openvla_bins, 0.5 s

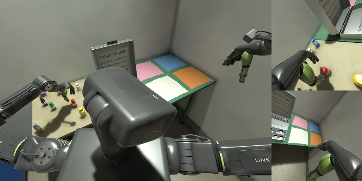R 397 -81 524, 1 73 68, 1 -68 73, 96, tips 15 -12 123, 21 106 124, 4 106 125, -13 107 122, -28 104 102. L -428 38 842, 0 73 68, -8 68 -73, 50, tips 15 -14 124, 24 -80 125, 6 -80 125, -10 -40 66, -21 -39 60. Base. Camera 1497, -1 -73 -68

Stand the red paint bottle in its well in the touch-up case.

128 128 128 128 128 128 255 128 128 128 128 128 128 128 128 128 128 128 128 128 128 128 131 144 142 128 128 128 108 128 125 128 128 131 128 128 130 128 128 128 127 128 128 127 128 128 128
